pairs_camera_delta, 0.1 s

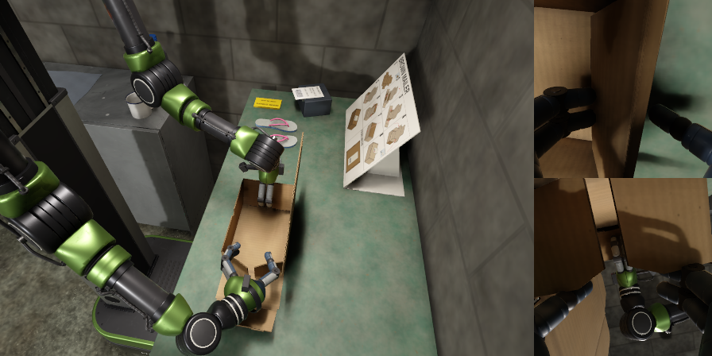R -35 185 793, 12 -57 81, -98 -18 2, 61, tips 0 -38 140, 12 40 143, -12 40 142. L 4 57 986, -1 73 68, 18 -67 72, 46, tips 0 31 130, 12 -31 132, -12 -31 132. Base. Camera 804, 0 -66 -75

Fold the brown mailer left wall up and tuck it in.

R: position x=-1 y=+3 z=+7 rotation rx=+0.3 ry=-0.2 rz=+0.1 grip=+3 thumb thumb_x=+0 thumb_y=-3 thumb_z=+0 index index_x=+0 index_y=+0 index_z=+0 middle middle_x=+0 middle_y=+0 middle_z=+0 | L: position x=-1 y=+12 z=+6 rotation rx=-2.8 ry=-0.3 rz=+0.3 grip=-32 thumb thumb_x=+0 thumb_y=-21 thumb_z=-11 index index_x=+0 index_y=+16 index_z=-6 middle middle_x=+0 middle_y=+15 middle_z=-6 | base forward=+0 left=+0 turn_left=+0.0
